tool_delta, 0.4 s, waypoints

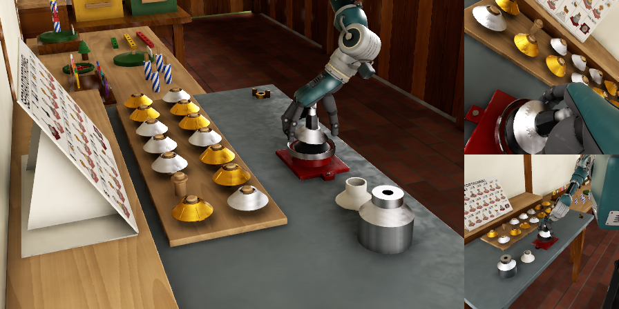R 159 541 1274, 0 100 4, -99 0 -14, 86, tips 15 -4 125, 24 98 125, 6 95 125, -10 41 64, -21 40 58. Base. Camera 615, -2 42 91, 100 4 0

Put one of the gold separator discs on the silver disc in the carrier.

R500500500500500500510t500492499i500507499m500510500r500500502l500500501 B500500500
